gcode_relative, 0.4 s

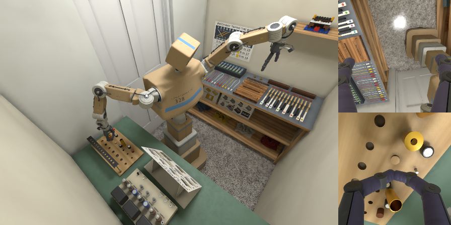R -199 -568 96, 0 0 -100, -60 80 0, 0, tips 0 -6 140, 0 3 139. L 387 435 622, 0 0 -100, 0 -100 0, 126, tips 0 75 146, 0 -74 147. Base. Camera 740 -588 1227, -56 37 -74, 61 79 -7

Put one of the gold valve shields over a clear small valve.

T1 G91 G1 X36.5 Y9.6 Z38.6 A-0.2 B-1.8 C2.8 S6.6
T1 M100 (thumb) 0.0 -31.0 23.4
T1 M100 (index) 0.0 41.6 37.3
T2 G91 G1 X0.7 Y1.1 Z-0.5
